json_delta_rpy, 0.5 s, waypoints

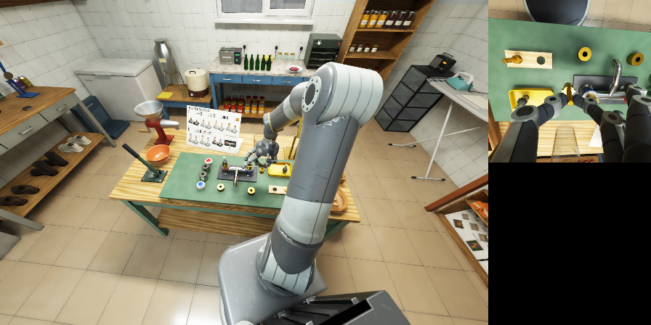R 524 -155 217, 3 7 -100, 42 91 7, 6, tips 0 -15 175, 30 104 172, 0 14 177, -30 96 175. Base. Head -19 49. Camera 14 131 896, 62 -21 -75, -33 -94 0

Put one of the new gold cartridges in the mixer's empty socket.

{"arm": {"position": {"x": 71.6, "y": 44.5, "z": 22.9}, "rotation": {"roll": 0.0, "pitch": 0.1, "yaw": -0.5}, "grip": 0.00, "thumb": {"thumb_x": 0.0, "thumb_y": 11.6, "thumb_z": -5.2}, "index": {"index_x": 0.0, "index_y": -3.0, "index_z": 1.3}, "middle": {"middle_x": 0.0, "middle_y": -19.0, "middle_z": -8.4}, "ring": {"ring_x": 0.0, "ring_y": -1.5, "ring_z": 0.6}}, "head": {"pan": 0.1, "tilt": 0.1}}
